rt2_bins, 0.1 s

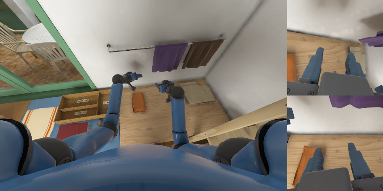R 574 -128 1107, 76 27 -59, 35 -94 2, 49. L 664 43 1088, 63 -55 -55, -8 -75 65, 45. Base. Head 0 58. Camera 99 -1 1698, 53 0 -85, 0 -100 0

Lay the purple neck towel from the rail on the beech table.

0 132 118 128 132 126 132 121 128 126 129 129 121 127 126 128 128 128 128 128
